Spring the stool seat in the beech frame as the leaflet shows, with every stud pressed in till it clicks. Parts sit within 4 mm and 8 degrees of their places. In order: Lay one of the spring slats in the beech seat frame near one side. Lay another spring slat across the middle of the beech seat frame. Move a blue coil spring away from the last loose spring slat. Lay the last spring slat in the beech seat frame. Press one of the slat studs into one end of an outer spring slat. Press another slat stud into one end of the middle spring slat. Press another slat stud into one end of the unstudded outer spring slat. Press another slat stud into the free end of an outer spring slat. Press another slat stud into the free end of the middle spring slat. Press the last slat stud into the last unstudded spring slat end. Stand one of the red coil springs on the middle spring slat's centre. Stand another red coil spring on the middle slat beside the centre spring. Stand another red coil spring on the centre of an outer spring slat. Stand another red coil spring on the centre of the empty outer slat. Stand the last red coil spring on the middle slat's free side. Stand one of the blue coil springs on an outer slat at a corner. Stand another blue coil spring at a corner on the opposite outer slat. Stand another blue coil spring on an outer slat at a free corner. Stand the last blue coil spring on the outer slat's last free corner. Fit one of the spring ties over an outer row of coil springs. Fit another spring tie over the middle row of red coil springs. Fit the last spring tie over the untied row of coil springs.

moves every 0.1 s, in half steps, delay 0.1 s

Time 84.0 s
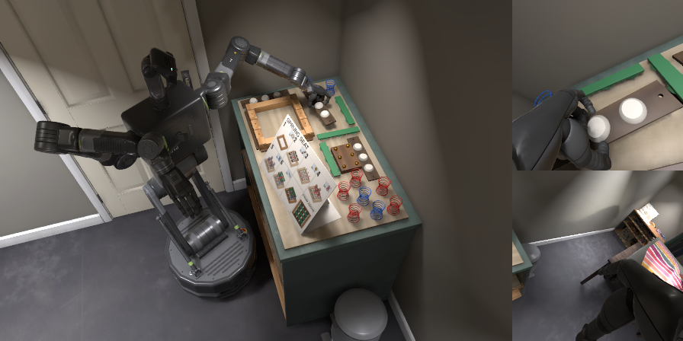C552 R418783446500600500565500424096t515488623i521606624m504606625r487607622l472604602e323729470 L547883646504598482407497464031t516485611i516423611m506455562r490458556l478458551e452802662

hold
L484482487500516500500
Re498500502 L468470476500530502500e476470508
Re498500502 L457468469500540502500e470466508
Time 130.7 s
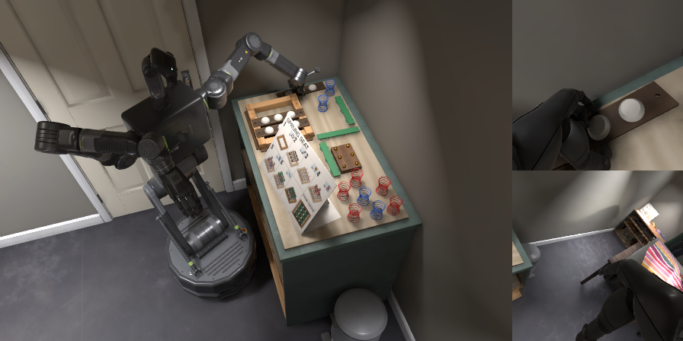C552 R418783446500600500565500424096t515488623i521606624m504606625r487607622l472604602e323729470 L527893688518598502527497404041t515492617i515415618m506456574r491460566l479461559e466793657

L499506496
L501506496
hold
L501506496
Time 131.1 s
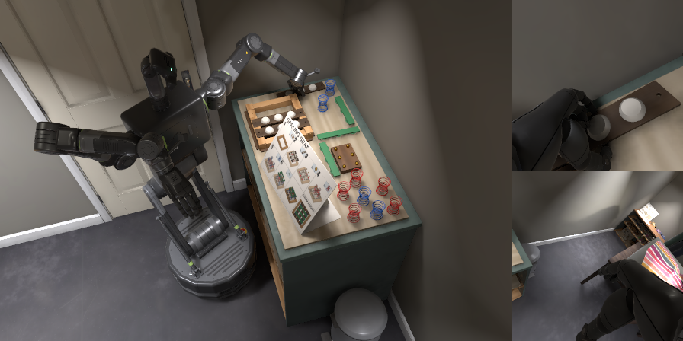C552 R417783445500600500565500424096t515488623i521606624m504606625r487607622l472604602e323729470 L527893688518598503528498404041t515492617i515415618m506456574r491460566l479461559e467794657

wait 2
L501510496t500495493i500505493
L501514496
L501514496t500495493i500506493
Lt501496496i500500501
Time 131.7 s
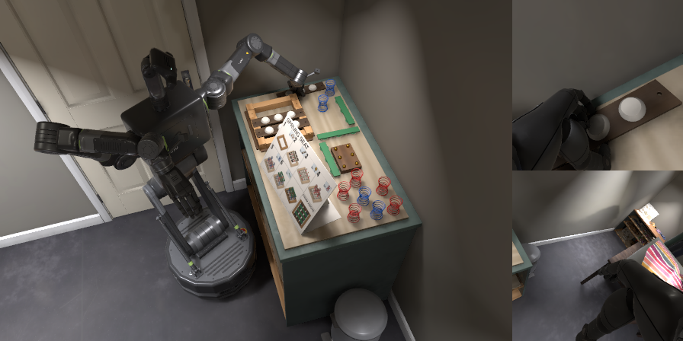C552 R418783445500600500565500424096t515488623i521606624m504606625r487607622l472604602e323729470 L527894688518598503527498404037t515489613i515417614m506456574r491460566l479461559e467795656

L499504496t500493501i501508500m500500499r500499499l500500499
Lt501486501i502515499m500500497r500500497l500500497
Lt501482499i503520496
Lt501481498m500500497r500500497l501500497
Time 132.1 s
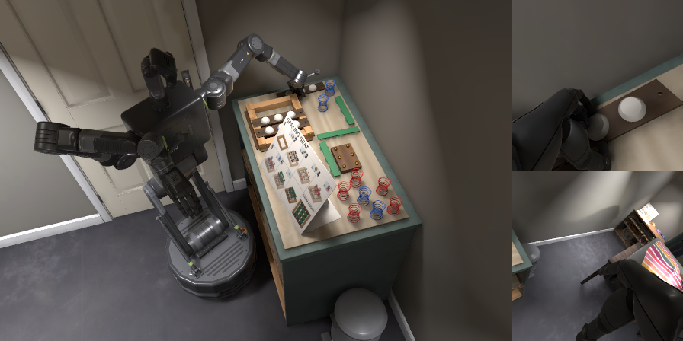C552 R417783445500600500565500424096t515488623i521606624m504606625r487607622l472604602e323729470 L527895689518598503528498404032t516486610i516420611m506456573r491460565l479461558e468795656

L501504496t501481495i503520493m500500497r500500497l501499498
Lm500500497l501499498
L501500496t501481496m500500497r499500497l500500498
L501492496
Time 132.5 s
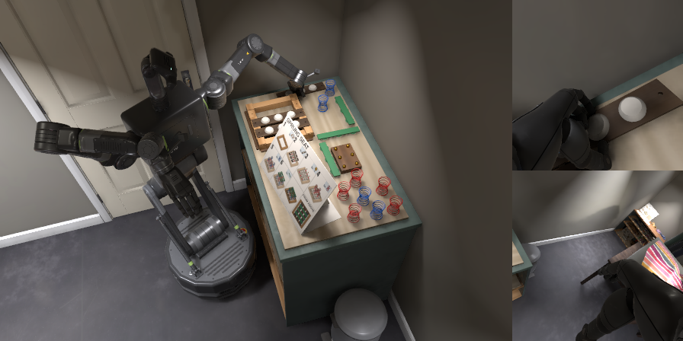C552 R418783446500600500565500424096t515488623i521606624m504606625r487607622l472604602e323729470 L527895689519598503528497404031t516485610i516421610m506456568r491460561l479460555e468795656

L501484496i502519494m500500497r500499497l500500498
L501474494
L501462496m501500497r500499498l500499498
L498454498
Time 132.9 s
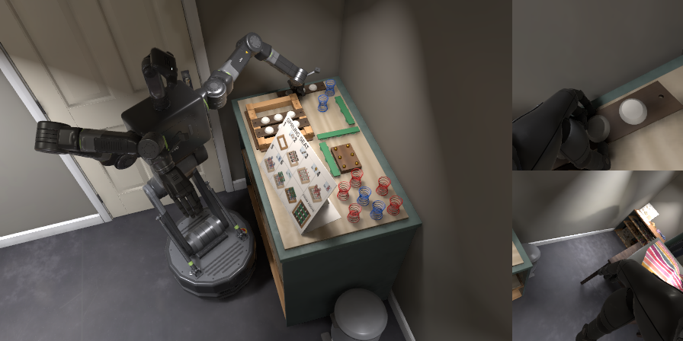C552 R418783446500600500565500424096t515488623i521606624m504606625r487607622l472604602e323729470 L528892688518598502527497404031t515485611i516422610m506456565r490459558l479460553e466794657

L496450497t502480495i503517495m500499498r499499499l500499499
L498454498
L500470498
Lr500499499l500499499
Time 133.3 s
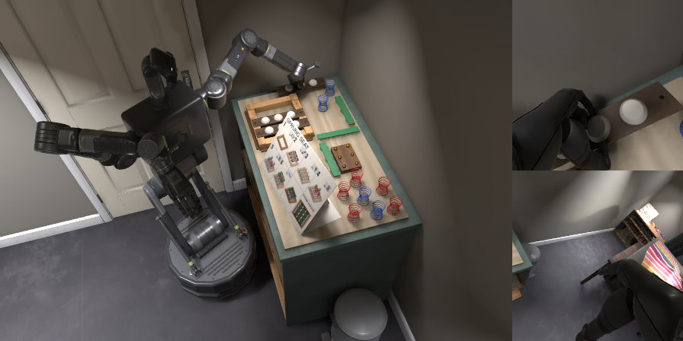C552 R417783446500600500565500424096t515488623i521606624m504606625r487607622l472604602e322729470 L527884688519598503528497404031t515485611i516422610m506455563r490459557l478459551e462790659

hold
hold
hold
L497472495
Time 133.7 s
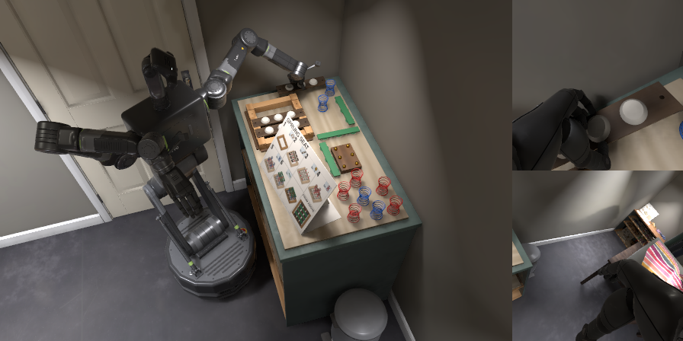C552 R418783446500600500565500424096t515488623i521606624m504606625r487607622l472604602e323729470 L527883688518598503527497404031t515485611i516422610m506455563r490458556l478458551e462789659

L492446490
L476428475498500498500e450472515
L460430456496500497500e436468516
L439454435494500497500
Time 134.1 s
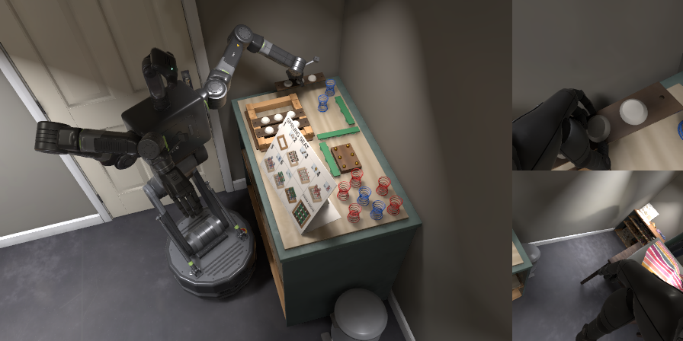C552 R418784446500600500565500424096t515488623i521606624m504606625r487607622l472604602e322729470 L525874685519598502527496404031t515485611i516422610m506455563r490458556l478458551e456786661

L426484421494502497500
L419506413494502497500
L419514411493502497500
L419516413e456496506
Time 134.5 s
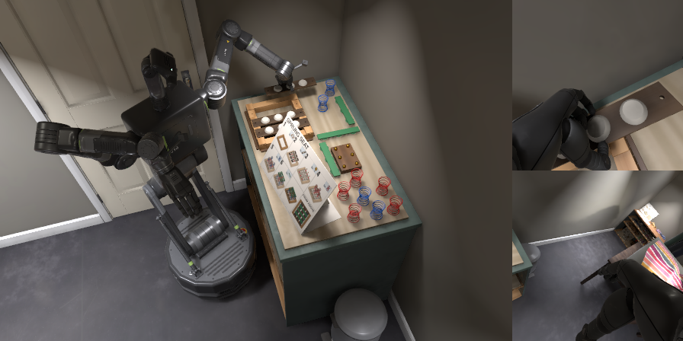C552 R418783446500600500565500424096t515488623i521606624m504606625r487607622l472604602e323729470 L510871670522598499526493404031t515485611i516422610m506455563r490458556l478458551e444780663

L420518416494500499500e460502507
L427520423494500499500t503480494i502517495r500499500
L439522435494500499500
L456528451
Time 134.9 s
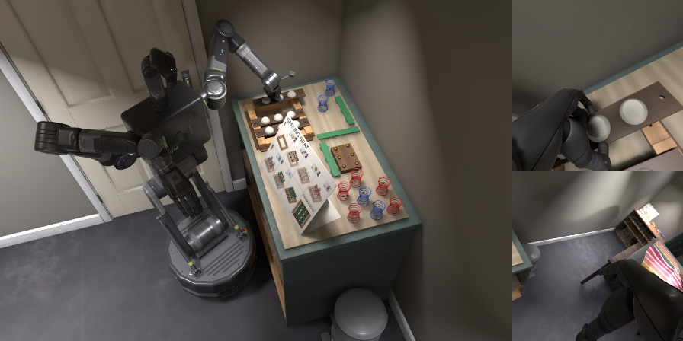C552 R418783446500600500565500424096t515488623i521606624m504606625r487607622l472604602e323729470 L495875655524597495526489404031t516485611i516422610m506455563r490457556l478458551e437780664

L473532468498500500500
L489522484
L495508493498500500500
hold
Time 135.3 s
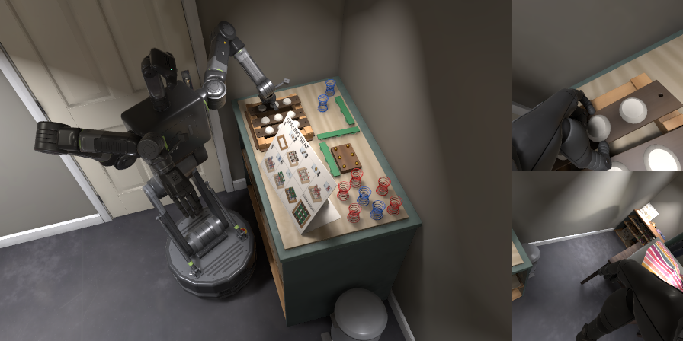C552 R418783446500600500565500424096t515488623i521606624m504606625r487607622l472604602e323729470 L491880649524597494526487404031t516485611i516422610m506455563r490457556l478458551e438782664

L498496498
hold
hold
L500498498500504502500
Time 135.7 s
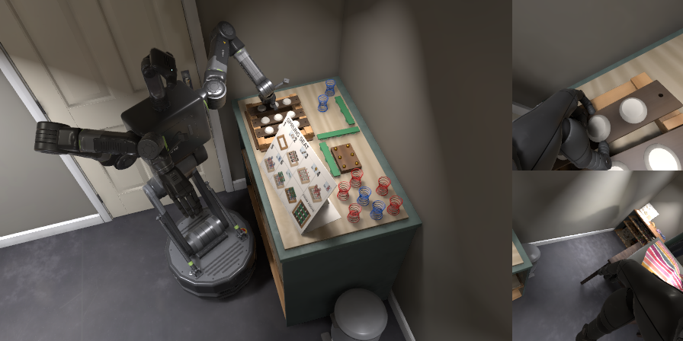C552 R418783446500600500565500424096t515488623i521606624m504606625r487607622l472604602e323729470 L490880649524597493526486404031t516485611i516422610m506455563r490457556l478458551e437782664

L498502498498506502500
L498502498490506498500
L499502496483502495500
L499506496483500495500
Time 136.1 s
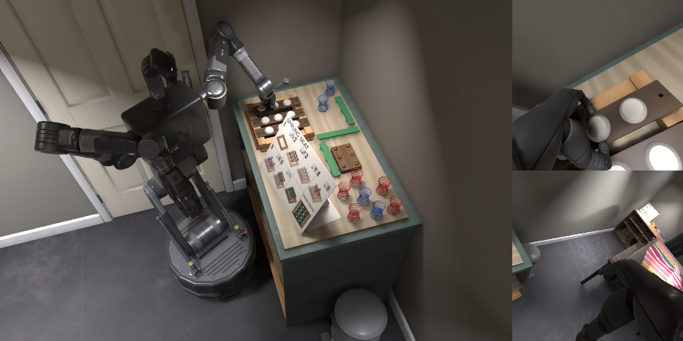C552 R418783446500600500565500424096t515488623i521606624m504606625r487607622l472604602e323729470 L490881649524596488523482404031t516485611i516422610m506455563r490457556l478458551e436782664

L498510498488500498500
L500512498494500499500
L502510500
L500506502
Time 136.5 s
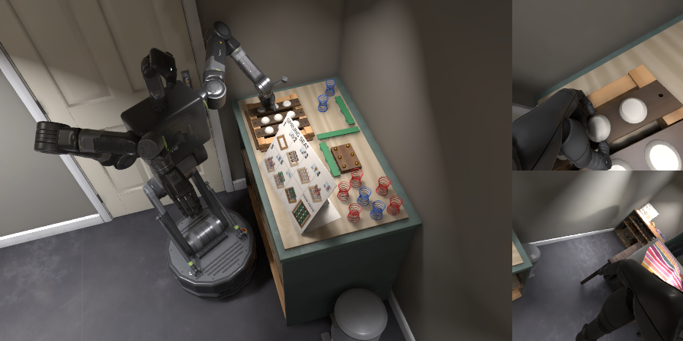C552 R418783446500600500565500424096t515488623i521606624m504606625r487607622l472604602e323729470 L490883649526595481522474406031t516485611i516422610m506455563r490457556l478458551e432782664

L497502504
L498500502506500503500
L498500500509500504500
L501502496512500502500
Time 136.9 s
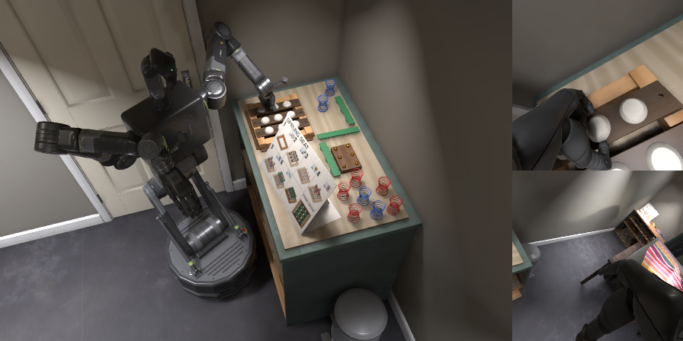C552 R417783445500600500565500424096t515488623i521606624m504606625r487607622l472604602e323729470 L490884650525595482522477405031t516486611i516423610m506455563r490457556l478458551e433783664

L501502494512500502500
Li501516496
hold
hold
